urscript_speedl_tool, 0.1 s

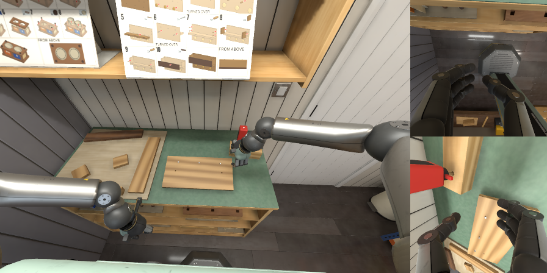R 157 638 461, -11 91 39, 21 41 -89, 69, tips 0 -44 145, 23 43 147, 0 43 146, -23 43 147. L -267 739 137, 0 100 0, 100 0 -8, 14, tips 0 16 145, 23 -15 146, 0 -15 147, -23 -15 146. Base. Head 2 47. Camera 1641, 0 73 68, 100 0 0

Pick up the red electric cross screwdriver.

speedl(in_tool([0.023, -0.030, -0.020, 0.09, 0.12, 0.68]), a=5) # right
rq_move(113) # right
set_thumb([0.000, 0.000, 0.000]) # right
set_index([0.000, 0.000, 0.000]) # right
set_middle([0.000, 0.000, 0.000]) # right
set_ring([0.000, 0.000, 0.000]) # right
speedl(in_tool([0.000, 0.000, 0.000, 0.00, 0.00, 0.00]), a=5) # left
rq_move(225) # left
set_thumb([0.000, 0.000, 0.000]) # left
set_index([0.000, 0.000, 0.000]) # left
set_middle([0.000, 0.000, 0.000]) # left
set_ring([0.000, 0.000, 0.000]) # left
set_base([0.000, 0.000, 0.00])
set_head([0.00, 0.00])
